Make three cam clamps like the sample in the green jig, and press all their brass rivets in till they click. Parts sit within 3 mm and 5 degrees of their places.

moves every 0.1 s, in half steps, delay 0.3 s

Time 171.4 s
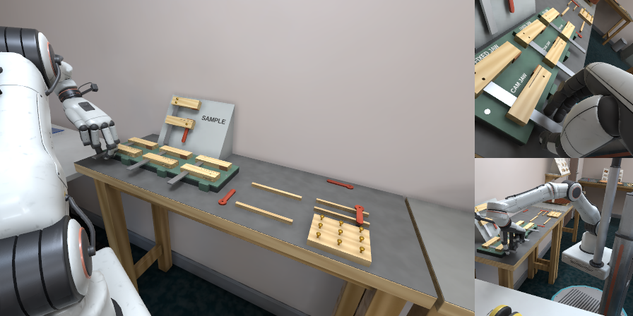C525 R385589439500600499590500456027t521543677i534591678m509590678r487557588l469557579e403509360

R501460498r500500503l501500502
R500468498r500500503l500500502
R500482498l500499502
R501494498
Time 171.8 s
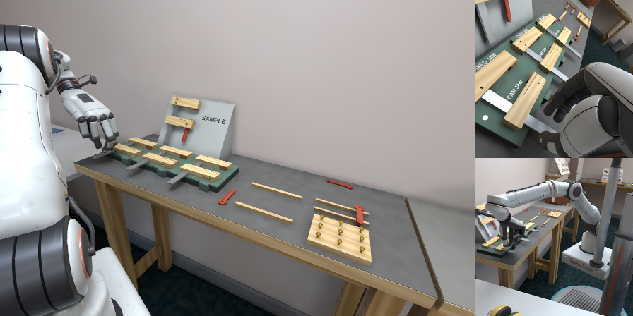C525 R385580439499600499590500456027t521543677i534591678m509591678r486557591l469557582e404508359

Rl501499501
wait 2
Rt500496501i500506502m500497498
Rt499480503i497523504m498483484
Rt500462503i497542502m498473460
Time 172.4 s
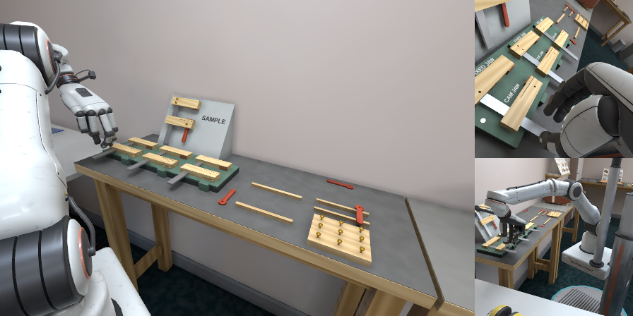C525 R385578439499600499590500456027t521543677i534591678m509591678r486557594l470556585e404508359

Rt501456500i493547497m500474444
Rt501460495i493535494m501491451
Ri491517495m501498473
Rm501499489
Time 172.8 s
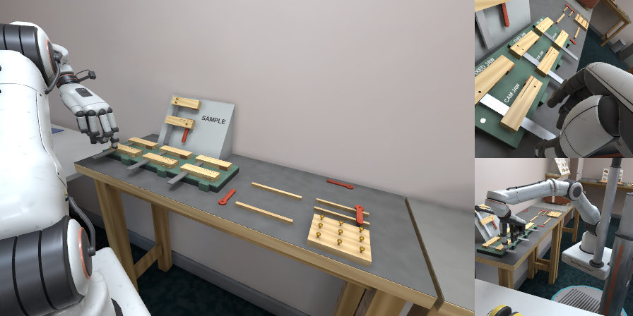C525 R385578439499600499590500456058t521516680i531623682m507567649r486557594l470556585e404508359

Rm501499493
hold
hold
hold
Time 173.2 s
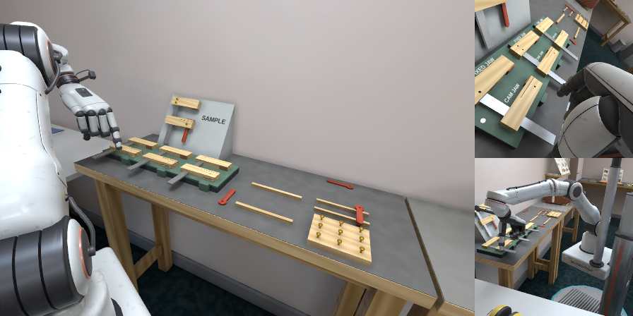C525 R385578439499600499590500456098t522485675i522648676m509561610r486557594l470556585e404508359

R507498496502496500500t500507502i500492502
R513500493502490500500t500514502i500486502
R521500486500482500500t500518502i500483502
R532500480500474500500i500488500
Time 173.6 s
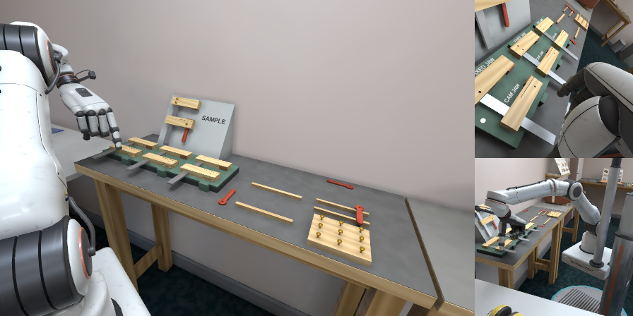C525 R385578439500600499590500457099t522484675i521648676m509561606r486557594l470556585e404508359

R543500473500464500500t500510500i500489500
R550500469500458500500t500510500i500490500
R556498467500454500500t500510500i500489500
R558498469501454498500t500510500i500489500
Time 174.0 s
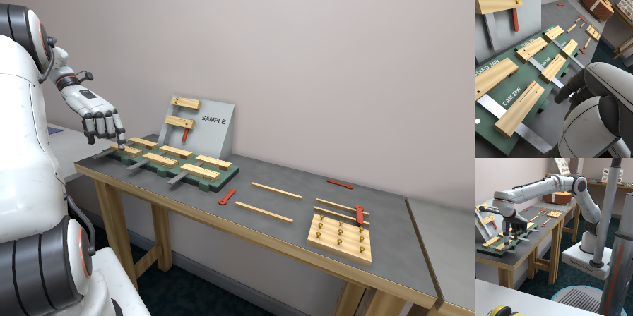C525 R391579436499600499596500472071t522503677i521629678m509561606r486557594l470556585e407501353

R558498469501454498500t500509500i500489494
R556498469500452498500t500508497i500488486
R559496471500454498500t500508493i502488479
R561496470502454500500t500509486i502490484
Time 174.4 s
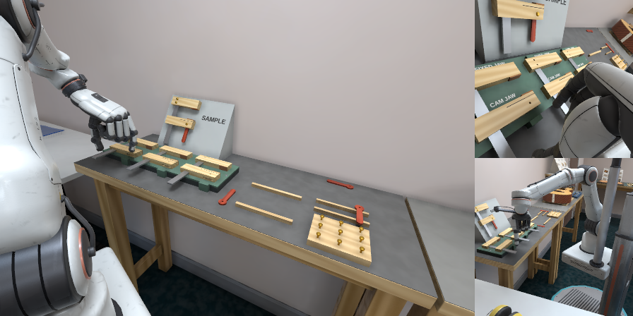C525 R403579430500600499600501507053t522514677i521615678m509561606r486557594l470556585e417489337

R556496469502454500500t501508484i502490492
R558496469501452498500t499503492i501490499
R559498471501454498500t501506491i501495500
R561498470501454498500t502510494i501495500
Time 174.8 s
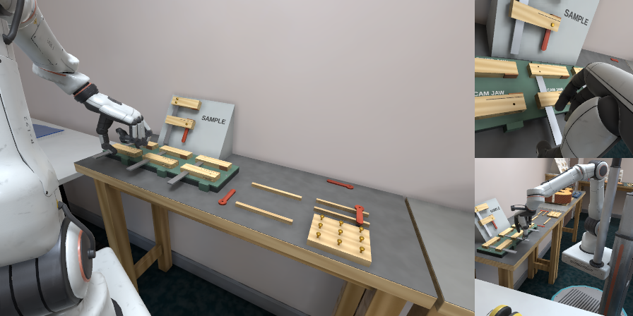C525 R417579423499600499589501546031t522528664i524598656m509561606r486557594l470556585e430481313

R560496468502454500500t502511494
R558496469500454500500t501508498i500498500
R557498471500456500500
R555498474502456500500
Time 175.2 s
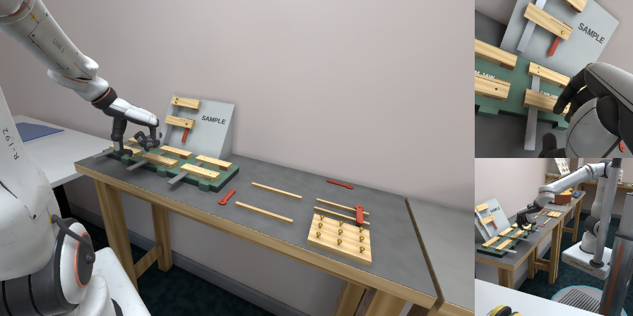C525 R428579418500600499569500572019t524536656i525591657m509561606r486557594l470556585e436481299

R549496475502462500500t501502500
R542496479501468498500
R539498482501472498500t500502500
R537498482500474500500t500500499i501497499m500501499r500500499l500500499
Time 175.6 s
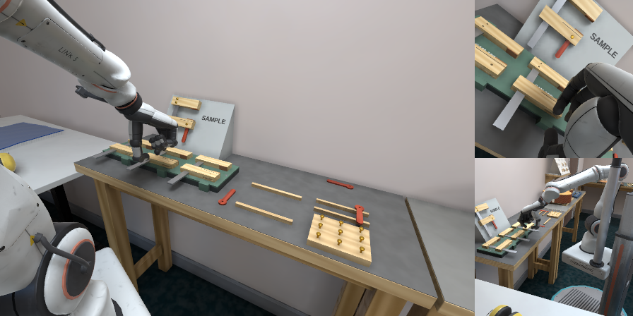C525 R439579412499600499540501591013t524541655i525590657m509561606r486557594l470556585e436483282

R535498483500474500500t500501500i500499500m500501500r500500501l501500500
R535498483500474500500
R535498483500474500500i499501500r500500501l500500501
R535498483500472500500
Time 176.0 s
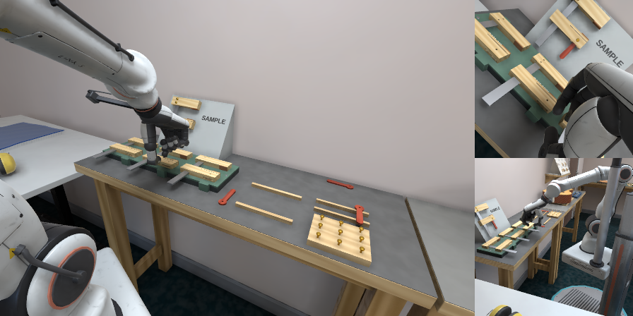C525 R447579408500600500519500598011t525543654i525589656m509562605r486557593l470556584e431484277

R537500482500470500500
R539500482500470500500
R540500480500466500500t500499500
R544500477498462500500
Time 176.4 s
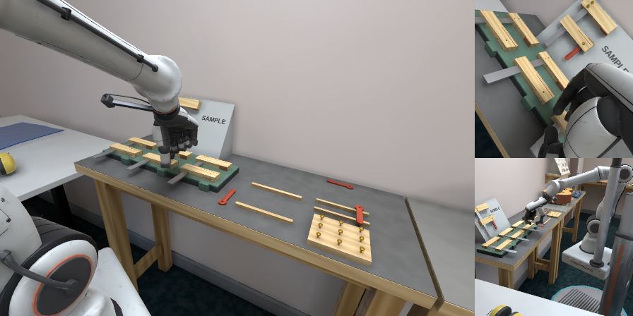C525 R455579404500600500498500600011t525544655i525590656m509562605r486557594l469555585e426484278

R549500475498460499500
R555502474498456499500
R557502471498454500500
R559502471496452501500
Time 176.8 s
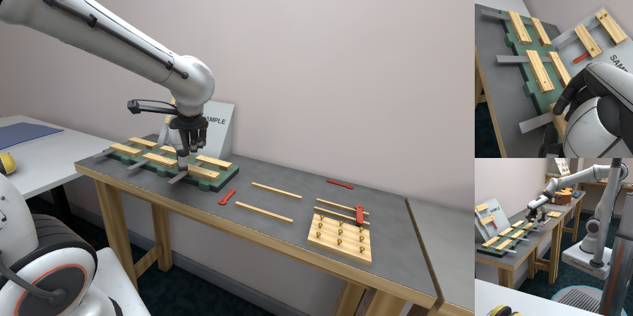C525 R466578400500600502467499594012t525543655i525590656m509562605r486557594l469555585e424482289

R559508473496452501500
R560516475496452499500
R561528478496454499500
R562538482494454500500
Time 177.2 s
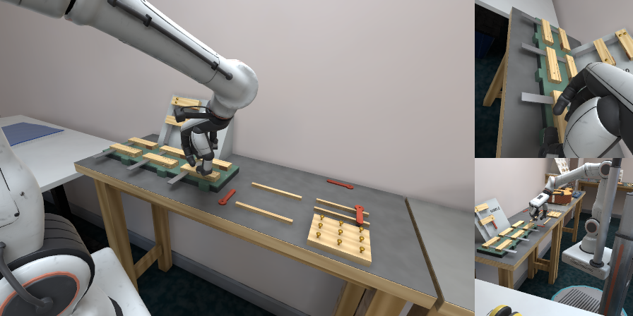C525 R477578395500600503439498579012t525543655i525590656m509562605r486557594l469555585e431481299

R556542486494458500500
R549542490496464499500
R535536493498474499500
R524526496498482499500
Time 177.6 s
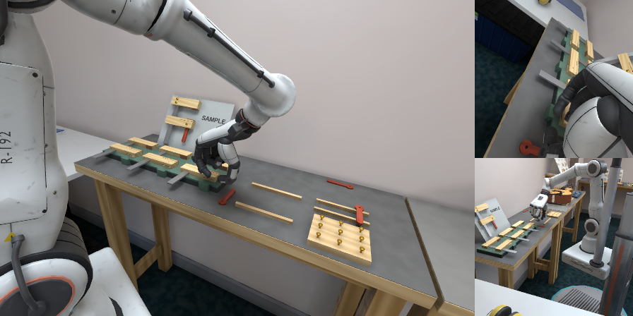C525 R490585391499600503416498554012t525543655i525590656m509562605r486557594l469555585e446482312

R514512497498490499500
hold
hold
hold
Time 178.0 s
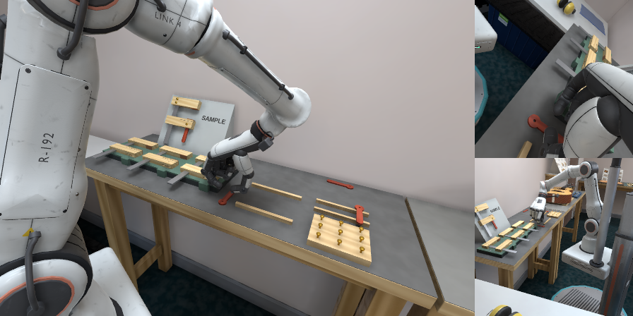C525 R497592390499600502407498538012t525543655i525590656m509562605r486557594l469555585e457485321

hold
R500500498
hold
R498500499
hold
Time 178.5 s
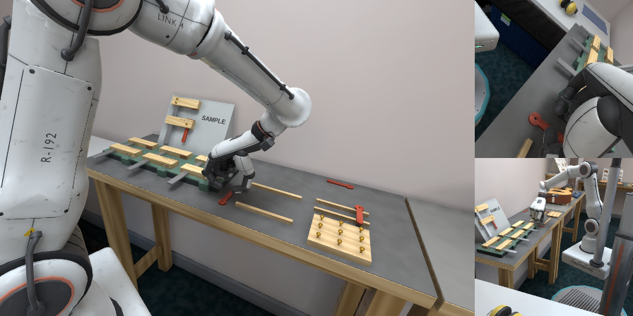C525 R497592390499600501407499537012t525543655i525590656m509562605r486557594l469555585e458485321

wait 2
R500504498500498498500
R499508496
R499514496498498500500
R499520496
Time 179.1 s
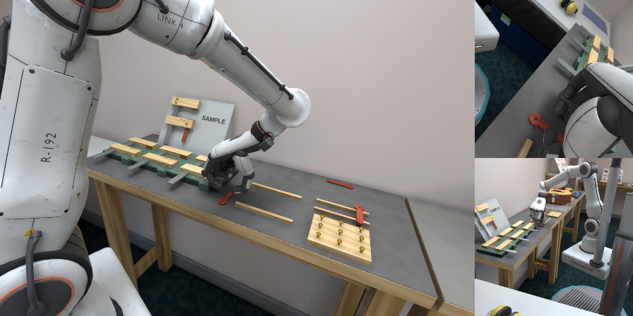C525 R497592390500600501407500537012t525543655i525590656m509562605r486557594l469555585e457485322

R500522498
R500518498
R500512498
R500506498
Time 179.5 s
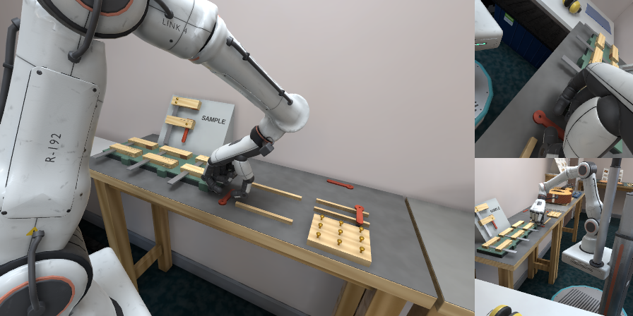C525 R497596389499600500407500536012t525543655i525590656m509562605r486557594l469555585e459486323

hold
hold
Rt500505500i501496501
hold
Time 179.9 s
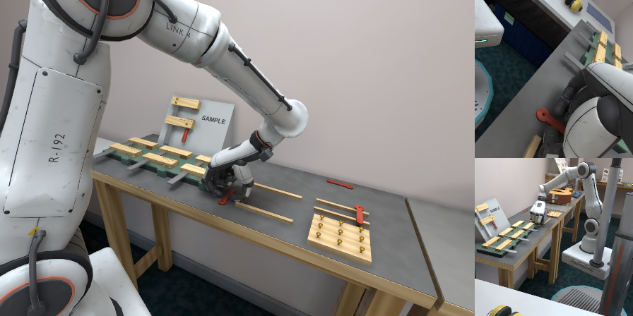C525 R497598389500600500407500536012t525543655i525590656m509562605r486557594l469555585e460486323

Rt500505500i501495500
Rt500503500i500495500
Ri500495500
Rt500502500i500495500
Rt500503500i501495500
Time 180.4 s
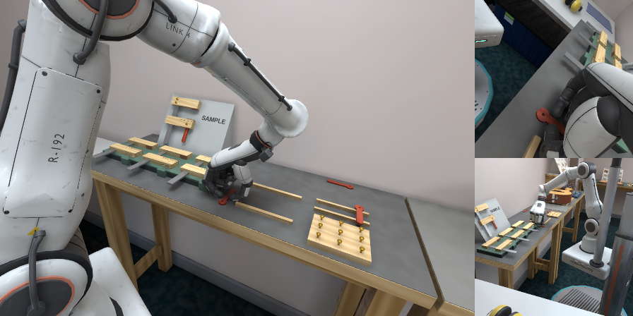C525 R497598389500600500407500536004t525548655i526585656m509562605r486557594l469555585e460486323

Rt500504500i501495500
Rt500500499i499500500
Rt500504497i500497498m500500498r500500498l501500498
Rt501508496i501494496m500499495r500500496l501501496
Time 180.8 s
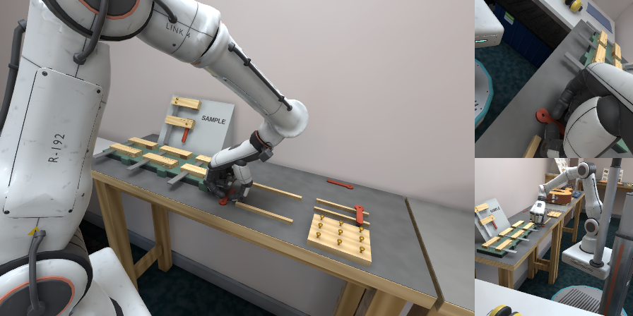C525 R497598389500600500407500536000t525550655i526580657m509562605r486557594l469555585e460486323

Rt501505498i501495498r500500496
Rt500507497i501494497m500500495r500500496l501501496
Rm500500495r500500496l500501497
Rt500508497i501493497r500500496l500501497
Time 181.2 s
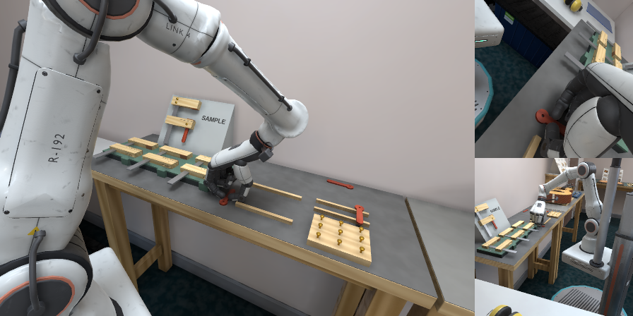C525 R497598389500600500407500536000t525550655i526580656m509562601r486557591l470556582e460486323

Rt501509496i502492496m500500496r500501496l500501497
Rm500501496r500501496l500501497
R500496500500502500500
R503486497500504500500t501511495i501490495m500501497r500501497l500501497
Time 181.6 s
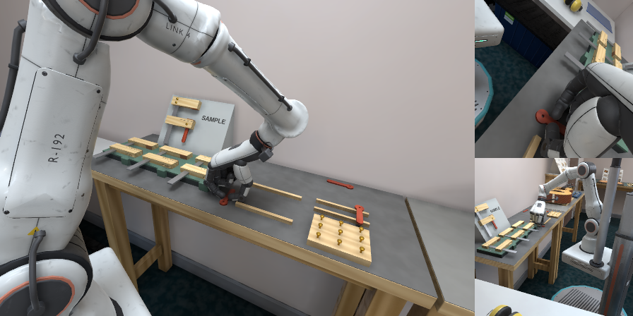C525 R497598389500600500407500536000t524550655i526580656m510562597r486557587l470557578e460486323

R508474498501510498500
R517462502501520498500t502512495i502489495m500501497r499502498l500501498
R526462506500534500500
R535476508498546500500m500501498r499502498l500500498
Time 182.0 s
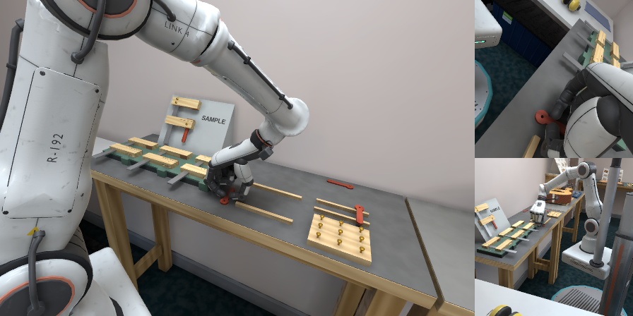C525 R498597389500600500408500538000t524550655i526580656m510563593r486558583l469559575e459486323

R537494509500550498500
R535512510500548498500
R526524506501538498500
R519528503501526498500
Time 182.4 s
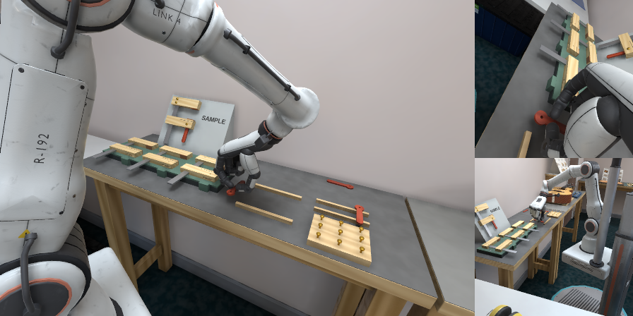C525 R504591391500600499422501563000t524550655i527579657m510564590r485560581l469559573e457485319

R511518501501514496500
R502508500
hold
R500500498502500500500
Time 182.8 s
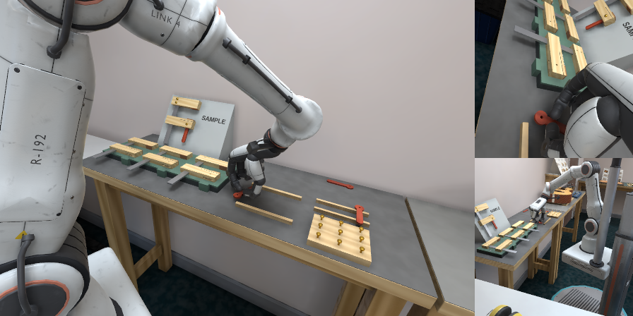C525 R510596393500600498441502581000t524550655i527579657m510564590r485560580l468559572e457485318

R500498500502500500500
hold
R498500499500500500500
R500502498
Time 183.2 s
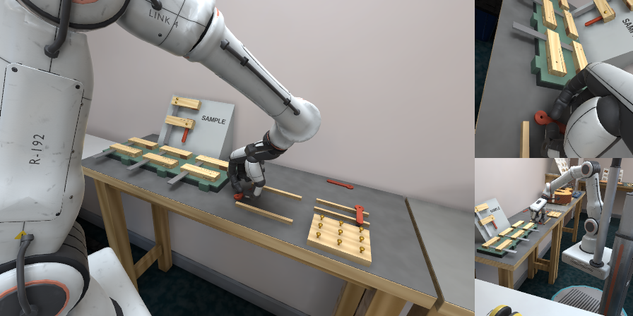C525 R510596392501600498442502581000t524550655i527579657m510564590r485560580l468559572e457484318

R500504500499502502500
R500506500497506505500
R500508500497506505500
R500510500499506502500
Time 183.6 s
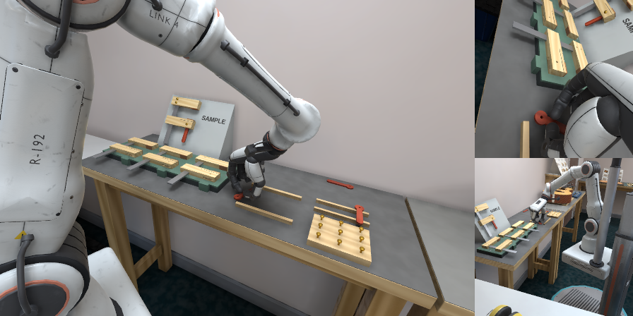C525 R510597393501600498442502581000t524550655i527579657m510564590r485560580l468559572e457485318

R500508500499504502500
R500498498500500500500
hold
hold
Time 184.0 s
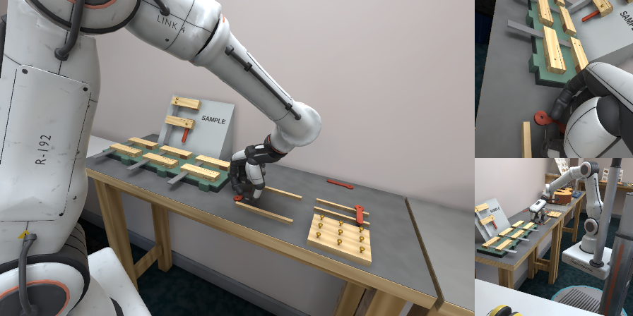C525 R510598393497600496445502584000t524550655i527579657m510564590r485560580l468559572e459485319

Rt503512494i501489494m500500499r500501499
hold
hold
Rt503511495i501490495
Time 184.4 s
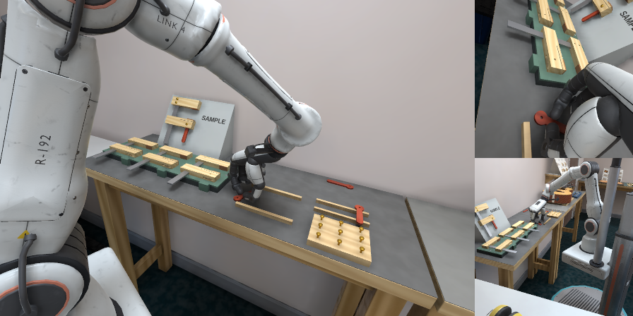C525 R510598393497600496445502584000t524550655i527579657m510564590r485560580l468559572e459485319

Rt501505498i500496498
R500498498499502502500t499500500i501500500
Rt500499500i501501500
R500500498500500500500t500498500i501502500
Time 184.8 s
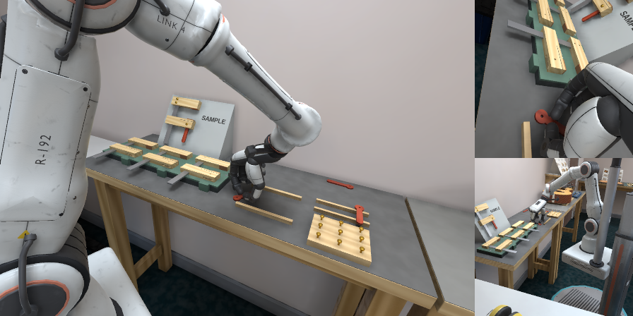C525 R510598393497600496445502584000t525550655i526579657m510564589r486561580l468559572e459485319

Rt500497500i499503500
Rt500495500i499505500m500500501r500499501l500500501
Rt500494500i499508500m500499507r500500504l500499502
Rt500497500i499507500m499499508r500499506l501497507
Ri499504500m499499508r500495507l502496507
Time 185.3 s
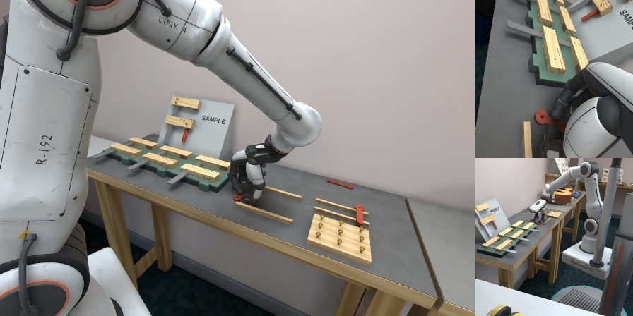C525 R510598393497600496445502584003t525548655i527581657m510564589r486561580l468559572e459485319

Rm499500508r500497508l501498508
Rt499501499m500499507r500500505l501500505
Ri499500500m500498506r500501505l500501504
R502494501t500499500i499501500m500500503r500500503l501500503
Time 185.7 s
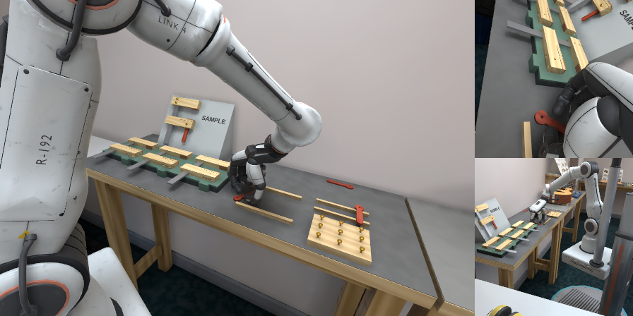C525 R510598393497600496445502584011t525544655i526589657m509563597r486559586l469556578e459485319

R507488502502500500500t500499500i499502500m500500502
R512482505i500501500r500499501
R517480510504500499500r500500501
R522480513503500497500
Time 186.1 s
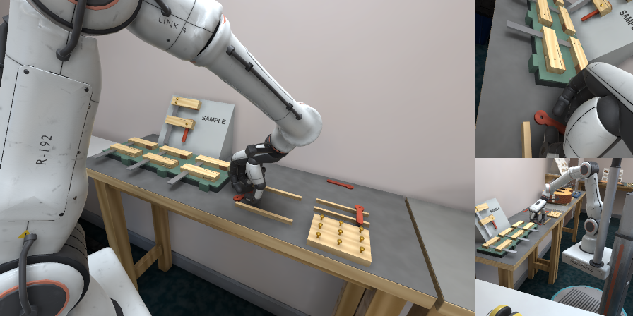C525 R510598393497600496445502584010t524544655i525590657m509562604r486557593l470556584e459485319

R522480513503500497500
R519484510504500499500
R517490508504500499500
R512496505
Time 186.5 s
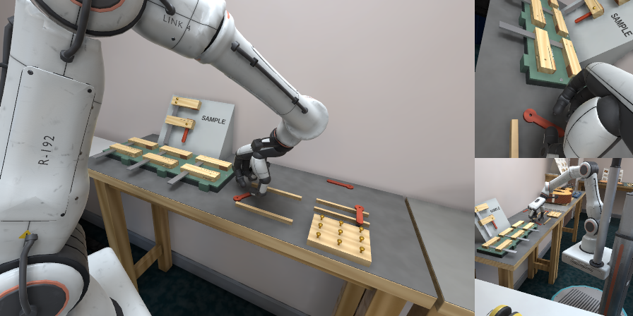C525 R514594395498600498445501584011t524543655i525590657m509562605r486557594l470555585e460486320

hold
R500498498
hold
hold
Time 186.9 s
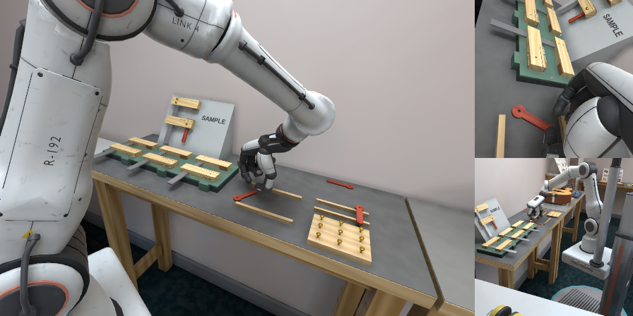C525 R518592398498600500445499584012t524543655i525590657m509562605r486557594l470555585e462487321

hold
R498502499500498500500
R498508499
R498516499
R500522498
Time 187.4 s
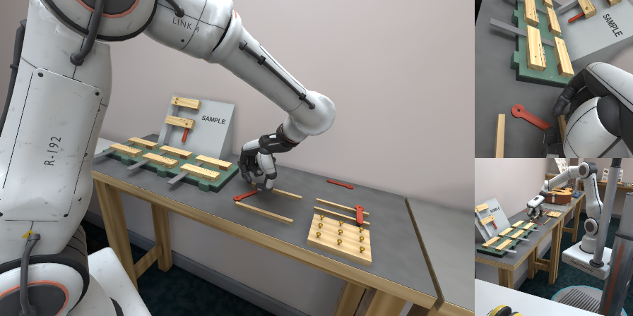C525 R518592398499600500445499584012t524543655i525590657m509562605r486557594l470555585e462487321

R500522498
R498518499
R498512499
R500506498
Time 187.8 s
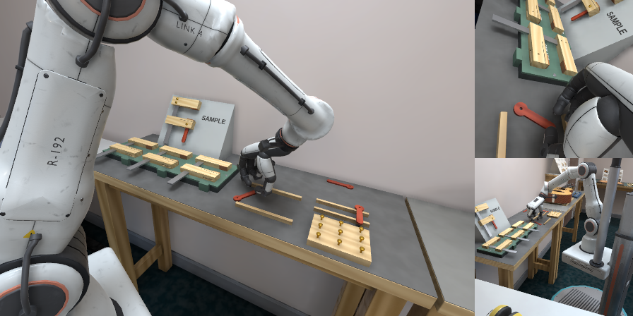C525 R517595398498600500445499583012t524543655i525590657m509562605r486557594l470555585e463487322

R500502498
Rt500503500i500497500
Rt500505500i500495500
hold
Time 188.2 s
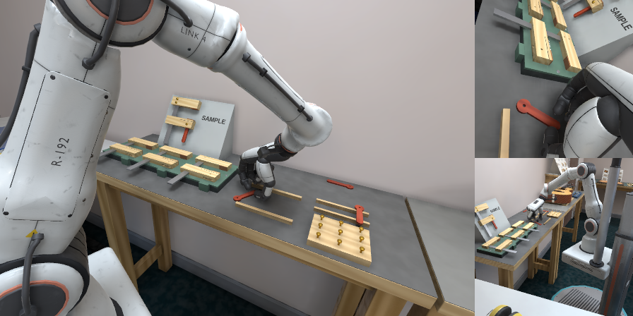C525 R517598398498600500445499583011t524543655i525590657m509562605r486557594l470555585e464488322

Rt500503500i500495500
Rt500502500i500495500
Rt500502500
Rt500503500i500495500
Rt500503500i500495500
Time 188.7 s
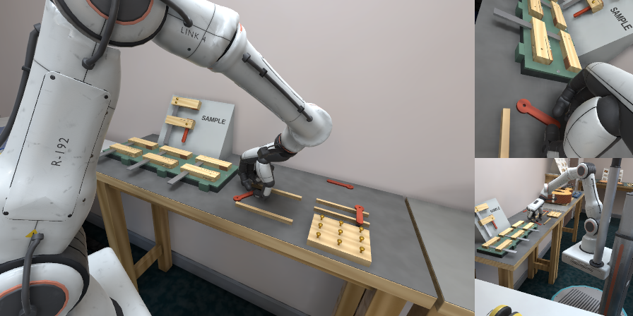C525 R517599398498600500445499583004t524548655i525586656m509562605r486557594l470555585e464488322

Rt500504500
Rt500502499i500498499r500500499l500500499
Rt501503498i501497498m500500497r500500497l500500497
Rt501505498i501495498m500500496r500500496
Rt501505498m500500496r500500496l501501497
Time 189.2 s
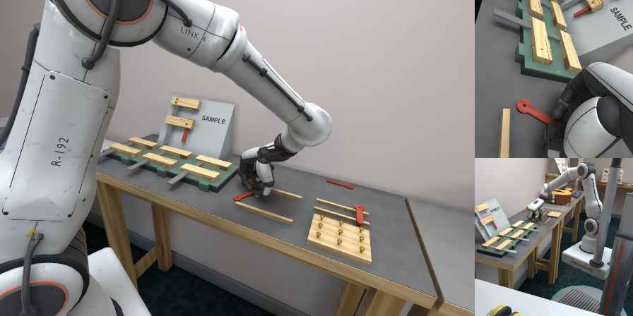C525 R517598398498600500445499583000t524550656i526581657m509562605r486557594l470555585e464488322

Rm500500496r500501497l501501497
Rt501506497i501494497m500500496r500501497l501501497
R500500498
R498492499500502500500t501507497i501493497m500501497r500501497l500501497
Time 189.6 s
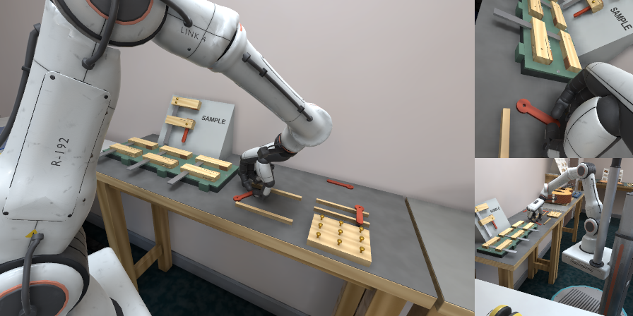C525 R517598398498600500445499583000t524550655i526581657m509562601r486557590l470556581e464488322

R495482497500508500500
R491468496500516500500t501509496i501492496m500501497r500501497l500501497
R484454496500524500500
R478440493500538500500t501510495i502491495m500500497r499501497
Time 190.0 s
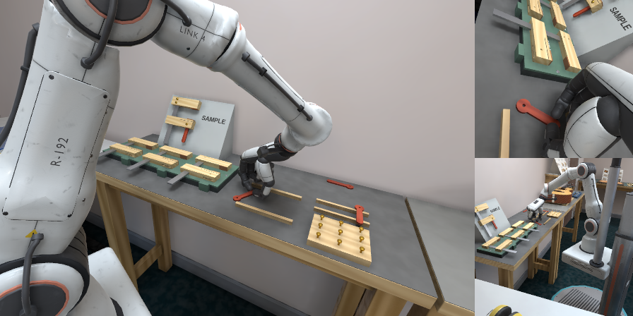C525 R517598398498600500446499584000t525550655i526581657m509562597r486558586l470557578e464488322

R471430491500548498500
R465432490500558498500t501511495i502490495m500500497r499501498l500501498
R460442489500562498500
R465460490499558496500t501512494i502489494m500501498r500501498l500501498
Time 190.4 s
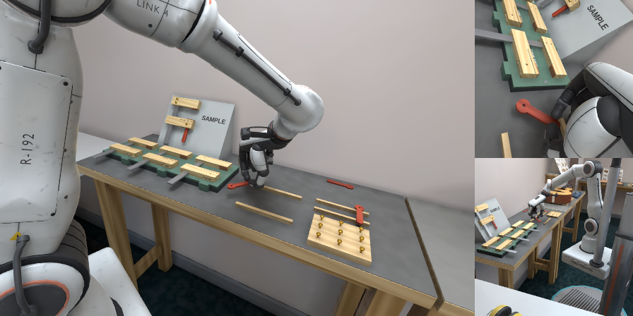C525 R514587397498600500467500594001t525550655i526581657m509563594r486559583l470558576e454483316

R469476491499552496500
R471484493500548498500m500501498r500501498l500500499
R475492492500542498500
R478496493500538498500
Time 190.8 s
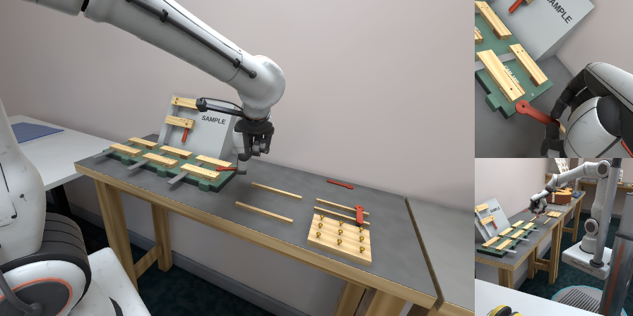C525 R506576395499600499512501599001t524550655i526581657m509563591r485560581l469559574e433480302

R478498495498538499500
R478498495498536499500
R478500495500536498500
R478500493498536500500
